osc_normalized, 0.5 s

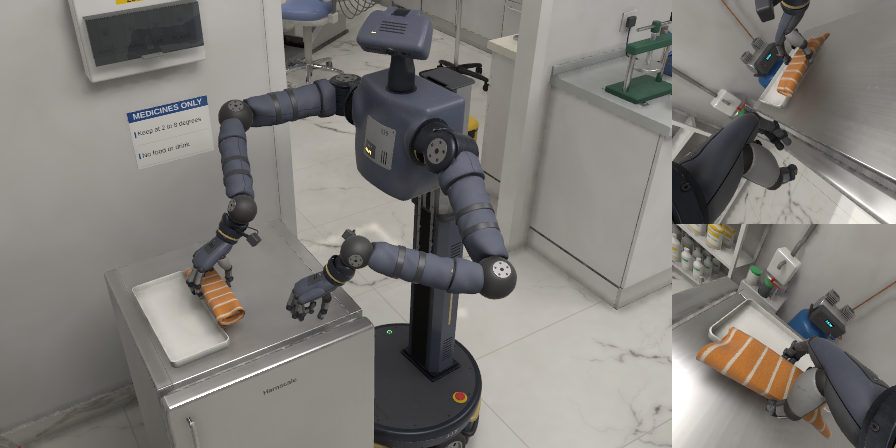R 630 -15 75, 2 0 -100, 100 -3 2, 61, tips 15 8 124, 24 84 125, 7 84 125, -10 43 56, -22 41 51. L 495 242 104, 2 -2 -100, -81 58 -3, 30, tips 15 -25 124, 23 -69 126, 7 -69 125, -10 -40 66, -21 -39 59. Base. Camera 1098 1313 1174, -45 -70 -55, -83 55 -3

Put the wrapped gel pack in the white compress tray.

[0.423, -0.090, -0.159, -0.002, -0.005, -0.014, 0.04, 0.000, 0.000, 0.000, 0.000, 0.000, 0.000, 0.000, 0.000, 0.000, 0.000, 0.000, 0.000, 0.000, 0.000, 0.000, 0.000, 0.000, 0.000, 0.000, 0.000, 0.000, 0.38, 0.000, 0.000, 0.000, 0.000, 0.000, 0.000, 0.000, 0.000, 0.000, 0.000, 0.000, 0.000, 0.000, 0.000, 0.000, 0.000, 0.000, 0.000]
